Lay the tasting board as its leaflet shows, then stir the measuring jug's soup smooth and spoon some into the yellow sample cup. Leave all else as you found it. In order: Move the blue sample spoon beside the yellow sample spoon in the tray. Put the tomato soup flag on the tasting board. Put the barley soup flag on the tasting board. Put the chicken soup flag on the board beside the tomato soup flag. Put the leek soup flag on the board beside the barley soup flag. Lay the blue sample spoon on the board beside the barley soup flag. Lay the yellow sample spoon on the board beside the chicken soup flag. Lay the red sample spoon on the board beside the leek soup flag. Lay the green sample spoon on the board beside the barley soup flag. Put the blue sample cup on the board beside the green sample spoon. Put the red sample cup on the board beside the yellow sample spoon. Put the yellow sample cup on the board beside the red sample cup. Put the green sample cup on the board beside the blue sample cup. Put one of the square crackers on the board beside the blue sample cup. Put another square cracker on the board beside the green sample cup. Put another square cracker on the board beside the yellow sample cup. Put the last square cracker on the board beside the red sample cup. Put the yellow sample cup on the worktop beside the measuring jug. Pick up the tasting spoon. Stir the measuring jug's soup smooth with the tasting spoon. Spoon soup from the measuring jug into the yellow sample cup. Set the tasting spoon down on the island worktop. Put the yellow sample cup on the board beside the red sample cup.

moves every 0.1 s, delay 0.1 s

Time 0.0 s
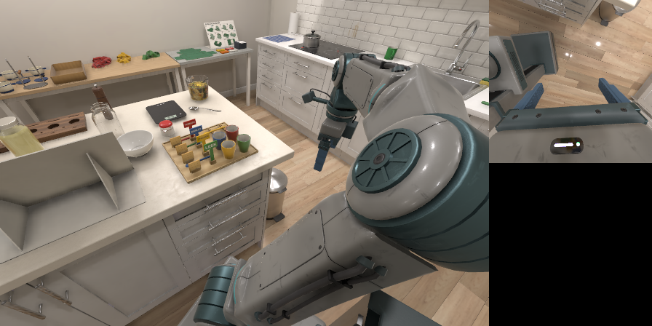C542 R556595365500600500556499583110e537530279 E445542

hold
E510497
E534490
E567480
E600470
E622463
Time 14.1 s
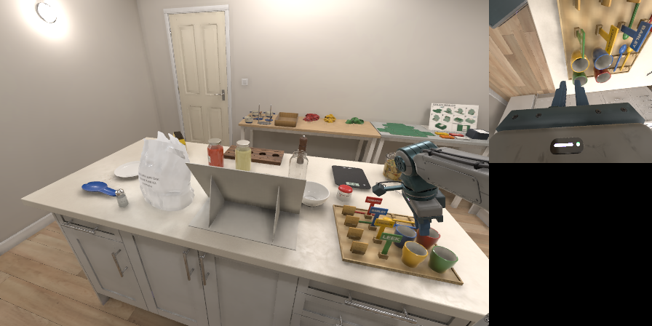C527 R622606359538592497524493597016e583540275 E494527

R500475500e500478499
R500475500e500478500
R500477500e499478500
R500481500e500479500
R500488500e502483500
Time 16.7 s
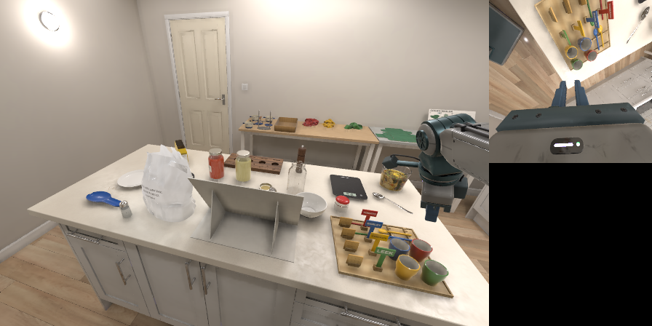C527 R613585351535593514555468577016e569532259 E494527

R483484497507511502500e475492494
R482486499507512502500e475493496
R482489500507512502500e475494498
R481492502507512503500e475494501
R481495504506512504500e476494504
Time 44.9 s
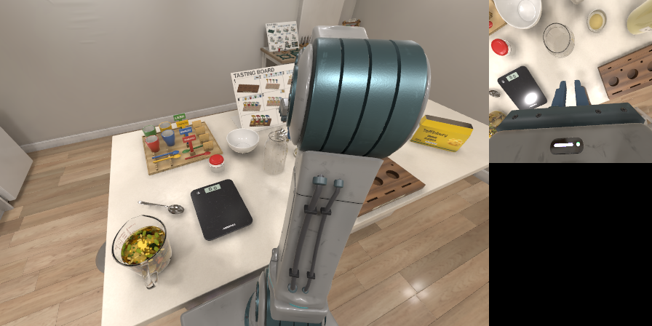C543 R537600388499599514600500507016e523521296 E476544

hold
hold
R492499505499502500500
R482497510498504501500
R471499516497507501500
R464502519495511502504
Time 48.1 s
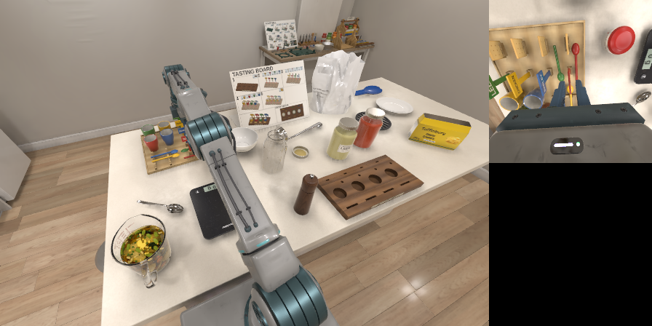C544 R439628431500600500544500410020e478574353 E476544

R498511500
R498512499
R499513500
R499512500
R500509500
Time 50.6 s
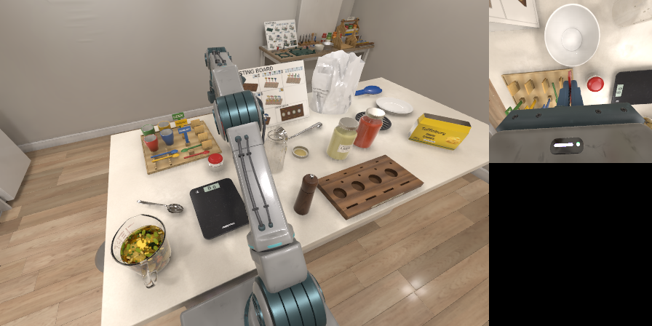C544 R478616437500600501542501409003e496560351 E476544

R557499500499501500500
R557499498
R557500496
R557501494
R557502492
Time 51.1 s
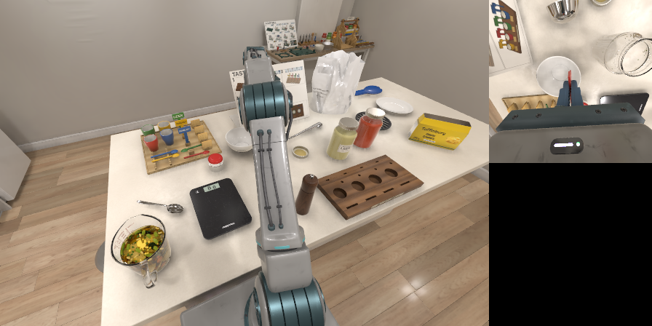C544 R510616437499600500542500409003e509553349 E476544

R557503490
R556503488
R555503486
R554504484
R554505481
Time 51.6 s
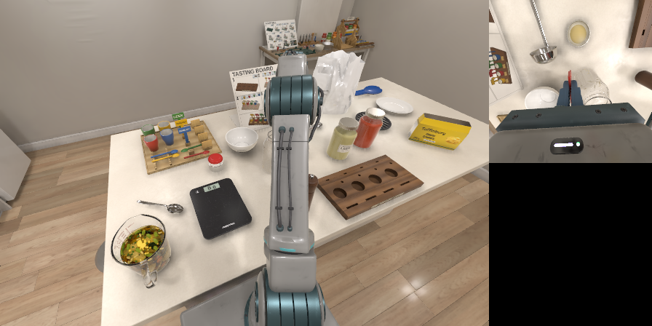C544 R540617431500600500542500409003e522548346 E476544

R554505479500501500500
R553505478
R551506476
R550506474
R549507471
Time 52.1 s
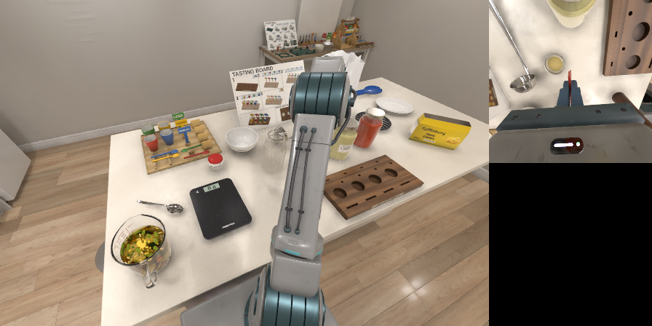C544 R569621419499600500541500409003e534545341 E476544

R548508470
R545509470
R542510470500501499500
R535512472
R528512477
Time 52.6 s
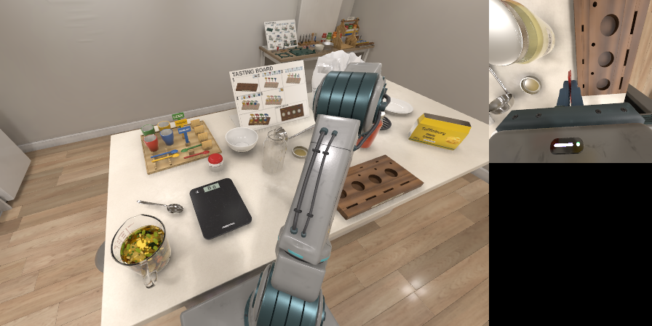C544 R595627402500600500540500409003e545542334 E476544

R519510484
R512508489
R506504494
hold
hold
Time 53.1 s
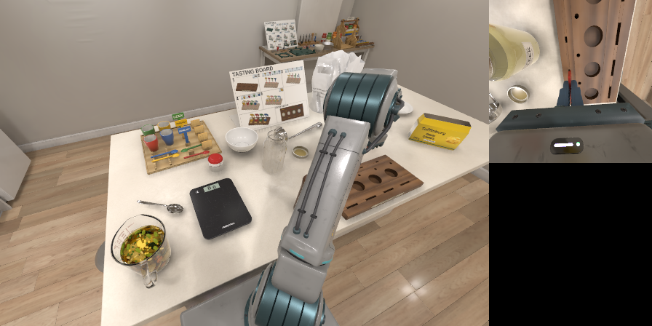C544 R602630396500600500540500409003e548542333 E476544

hold
R499500501
R498501501
R497502501
R496502501
R497502501
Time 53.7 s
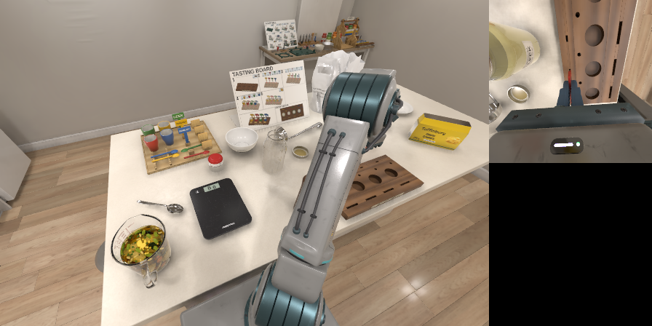C544 R601631397500600500540500408003e548542333 E476544

R499503501
R500505500
R500505500
R500505500
R500505500
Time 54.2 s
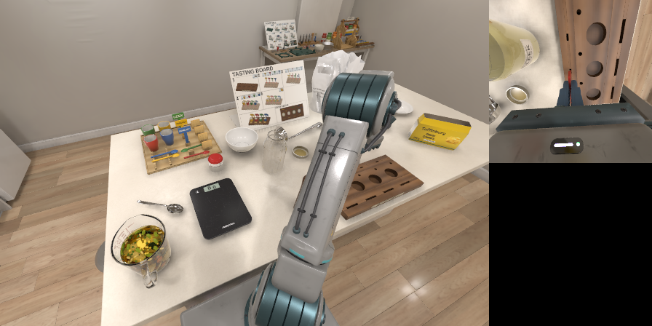C544 R600633397500600500540500409003e548543334 E476544

R500505500
R500505500
R500505500
R500505500
R500505500
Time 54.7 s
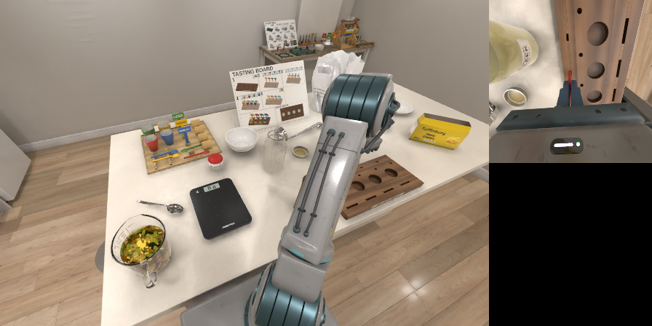C544 R600636397500600500540500409003e548544335 E476544

R499505500
R499504500
hold
hold
R500501500500500501513
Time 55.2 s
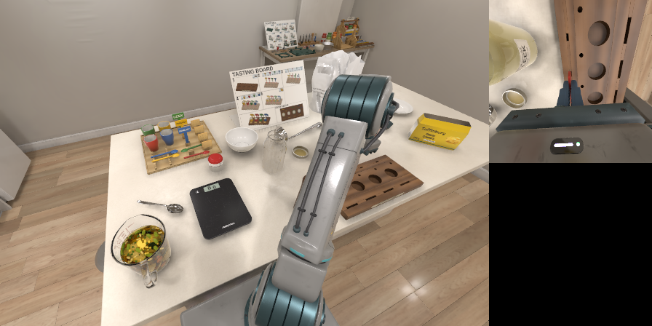C544 R600637397501600500540500409003e548544335 E476544

hold
hold
hold
R500496500
R500491500
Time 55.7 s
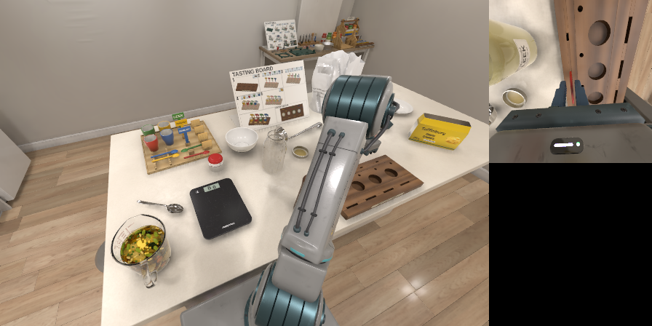C544 R600637397500600500540500409016e549544335 E476544

R499484500
R496479502
R489478506500499499500
R480480512500497499500
R469485518501493499540
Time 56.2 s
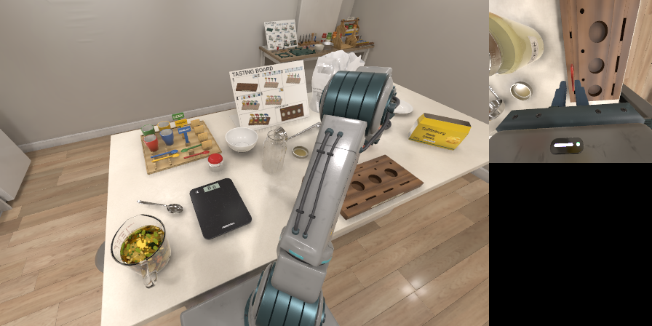C544 R597628399500600500541500409016e546542333 E476544

R459489524502490498540
R452493527502487498540
R449496528503484497520
R448497528503483497500
R446498527503483497500
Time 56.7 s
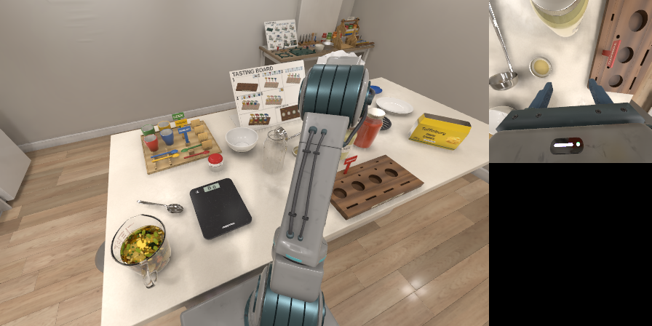C544 R573623412504600505561501421072e536539333 E476544

R446499526504483497500
R446499525504483498500e486499502
R446499524504483498500
R445500523504483498500
R443501521504482498500
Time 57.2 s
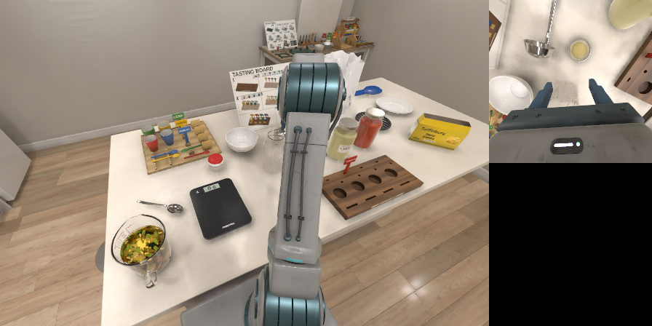C544 R543623426506599513583502445072e526539335 E476544

R444500520505482498500
R444499519505483499500
R443500519505483499500
R442501517505483499500
R441501516505483499500
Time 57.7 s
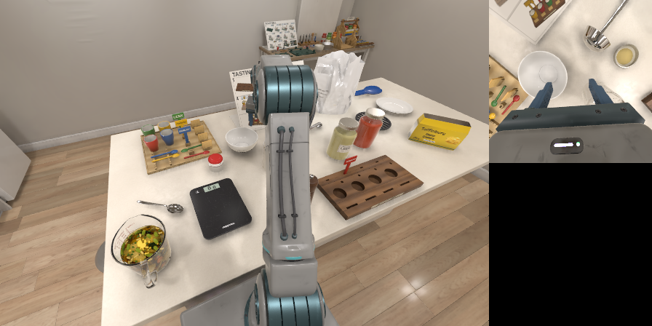C544 R512623436503597523597503475072e517541338 E476544

R441500514506484499500
R441501513506484499500
R441501512506483500500
R440501511505483500500
R440502510506483500500
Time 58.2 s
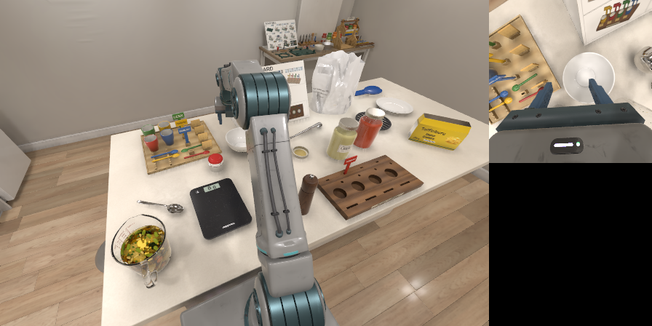C544 R476623444494594534599502510072e504547342 E476544

R440503508506483500500
R440503506506484501500
R440504505506485501500
R443505503505488501500
R449507502504491501500
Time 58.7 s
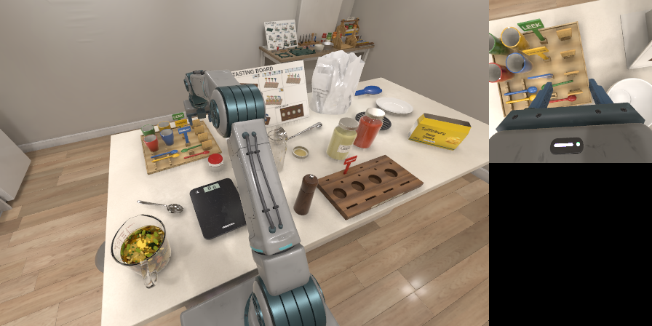C544 R447625446484590540593501536072e496553346 E476544

R459508501502494500500
R471508501501497500500
R483505500
R494502500
hold
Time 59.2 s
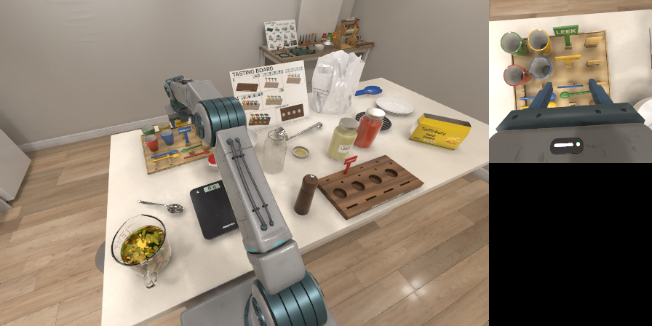C544 R430629447481589541590500543072e486561349 E476544

hold
hold
hold
R501499500
hold
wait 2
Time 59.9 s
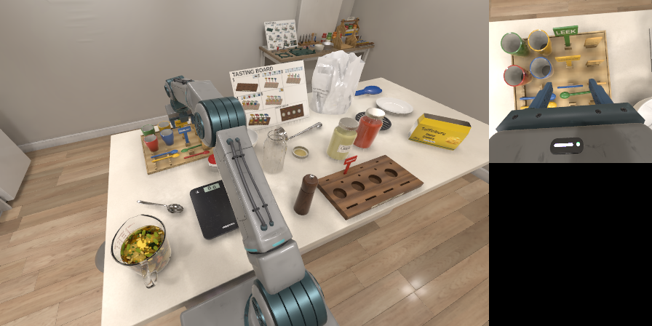C544 R430629447481589541590500543072e486561349 E476544

R499502500
R499505500
R499509500
R499511500
R500512500
R500512500
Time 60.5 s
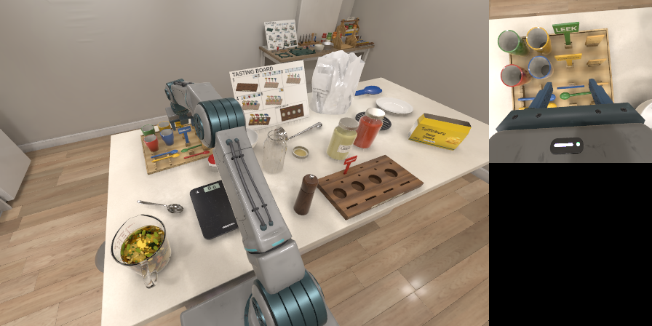C544 R430632447481589541590500543072e486562349 E476544

R500511500501500501500
R500509500
R501505500
R500502500500500500460
R500500500500500500460
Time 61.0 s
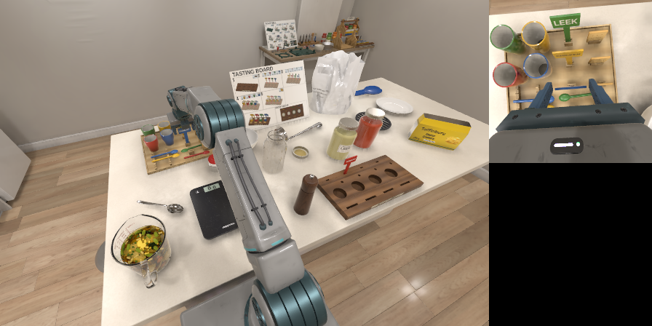C544 R430637447480589541590500543072e486563350 E476544

R500499499500500500460
R500499500500500500490
R500499500500500500490
R500496500500500500490
R500489500
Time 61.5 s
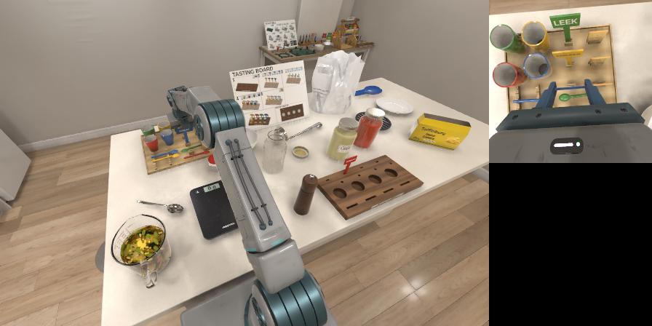C544 R430637447480589541590500543055e486563349 E476544

R501482499
R503477499
R508471498
R515466495
R526464491499500500500
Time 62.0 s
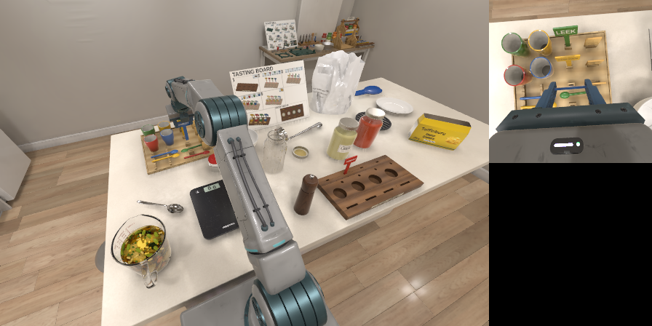C544 R432625446480589542590500543055e489557346 E476544

R535464489
R544468488
R550473486
R553478485
R554481486
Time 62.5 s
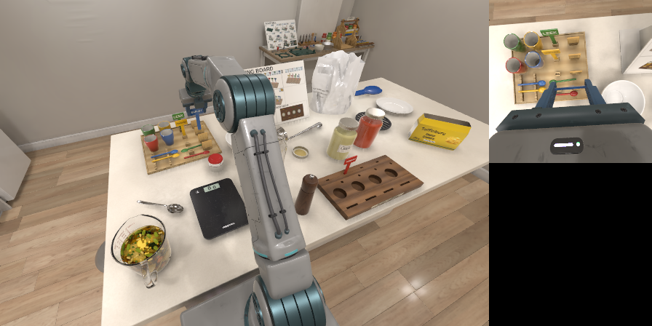C544 R451609441480589541590501543055e501544338 E476544

R555484487
R556486487
R557487487499501500500
R557489487
R557491487
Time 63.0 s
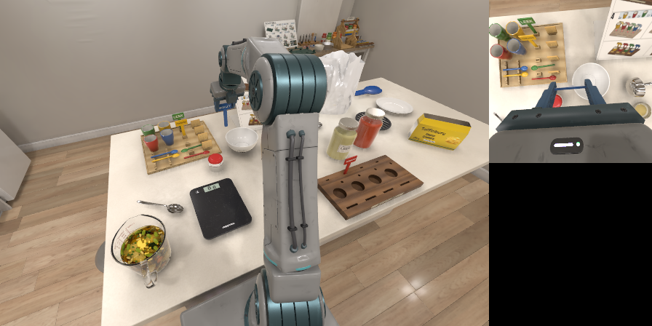C544 R481600434480589541590501543055e516533326 E476544

R557492488
R558493489
R558494489
R559495489
R559495490
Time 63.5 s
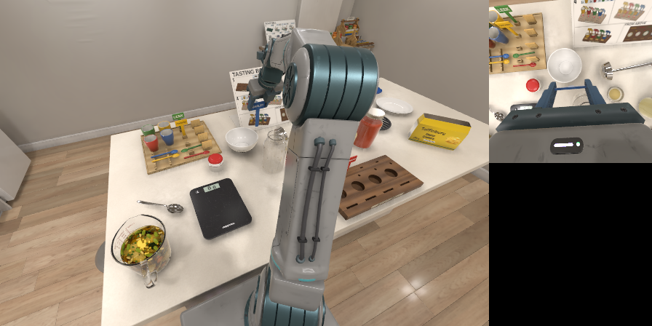C544 R516596427480589541591501542055e529528316 E476544

R558497491500501500500
R558498491
R559499491e521503498
R559500492e523505500
R559501492
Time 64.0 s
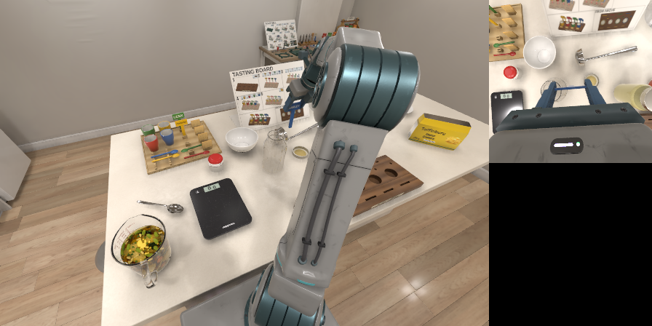C544 R545594423481589541591501542055e537528314 E476544

R558502493
R558503493
R559505494
R559506494
R559508494500501499500
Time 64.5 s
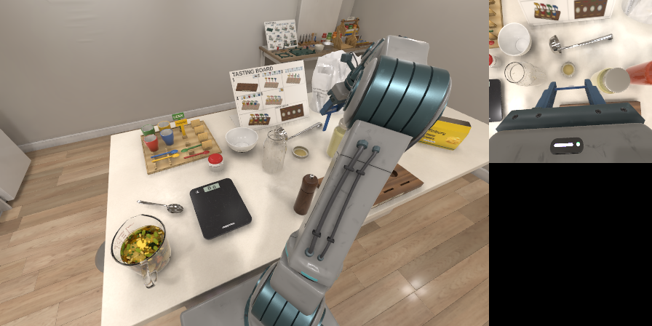C544 R580596419480589541591501542055e553535318 E476544

R558510495
R557512496
R557515497
R556519497
R554523497
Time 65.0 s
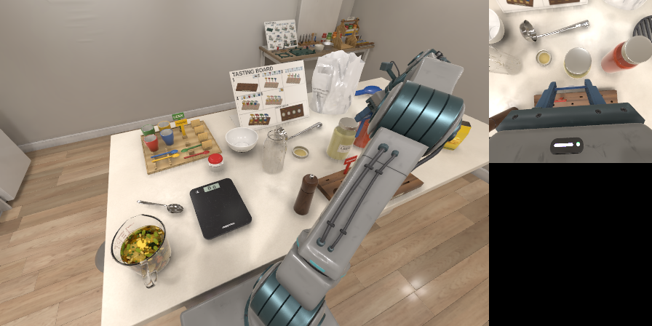C544 R609602417481589541591500541055e566545323 E476544

R550528498
R544534499
R537538500
R527538500
R517535500
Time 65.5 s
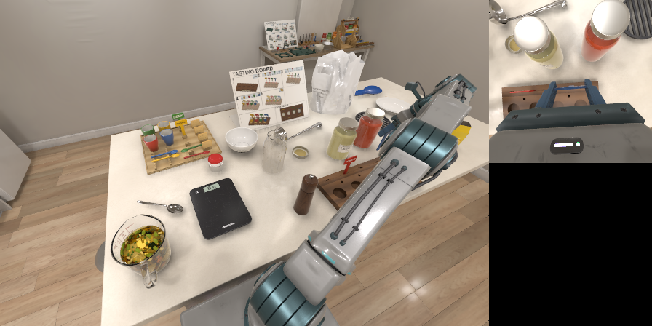C544 R635618416481589541591500541055e583566330 E476544

R509526500
R505518500
R502509500
hold
hold
